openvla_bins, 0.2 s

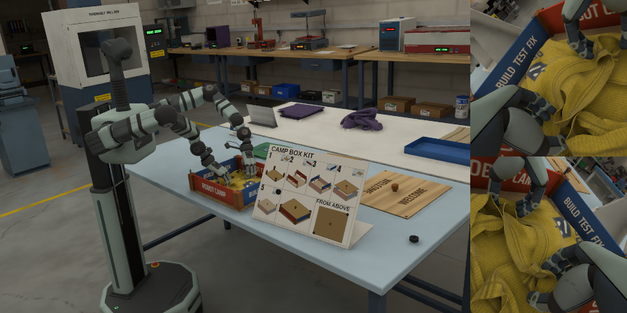R -56 123 1940, 11 87 48, 88 14 -46, 33, tips 13 17 104, 18 62 105, 3 62 105, -10 63 102. L 53 91 2006, -6 93 36, -34 -36 87, 32, tips 13 -17 104, 18 -62 106, 3 -62 105, -10 -62 102. Base. Camera 1613, -10 -93 -34

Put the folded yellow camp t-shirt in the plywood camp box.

128 130 128 128 128 128 104 128 128 128 128 128 128 128 128 128 128 128 128 128 130 128 128 128 128 101 128 128 128 128 128 128 128 128 128 128 128 128 128 128 128
